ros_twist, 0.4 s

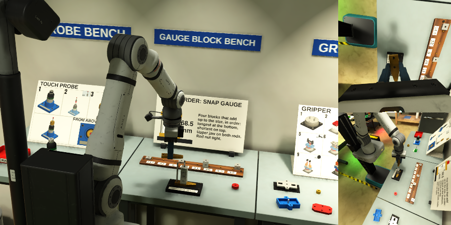R 507 -98 145, 0 1 -100, 98 21 0, 23. Camera -891 -437 847, 91 23 -35, 25 -97 3

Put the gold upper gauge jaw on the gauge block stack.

twist: {linear: {x: 0.026, y: -0.113, z: -0.002}, angular: {x: 0.01, y: 0.00, z: -0.36}}
gripper: {position: 0.000}
